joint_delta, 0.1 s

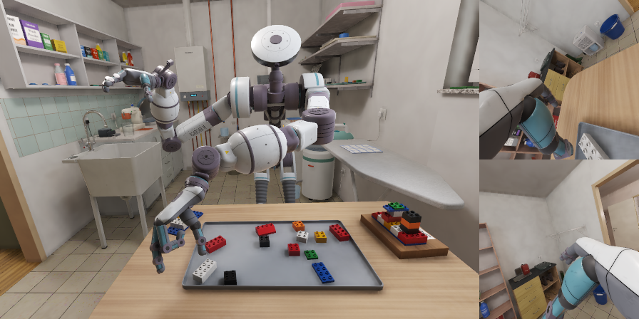R joints 22 59 46 136 -138 78 -99, 567 -548 495, 82 20 -54, 45 -80 39, 119, tips 21 -14 152, 30 130 154, 6 130 155. L joints 103 -5 -92 55 37 -51 27, 935 -268 93, 41 26 -88, -70 70 -13, 60, tips 22 -3 153, 21 -112 155, 9 -54 93. Torso joints 469. Camera 1380 -53 482, -95 -12 -29, -11 99 -5

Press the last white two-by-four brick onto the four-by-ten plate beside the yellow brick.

Rt500500500 L499500499500498501500500t500500500i500500500m500500500
